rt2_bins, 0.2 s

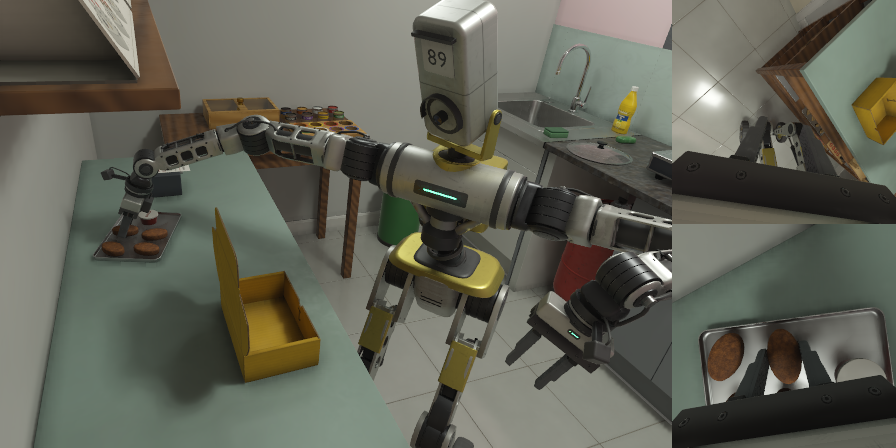R 321 -785 28, 23 -30 -93, -79 -61 0, 40. L 389 270 185, 13 -38 -92, -3 -93 38, 44. Base. Camera 1043 261 742, -76 -41 -49, -51 86 7

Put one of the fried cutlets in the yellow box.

0 121 141 155 130 128 128 165 128 128 128 128 128 128 153 128 128 128
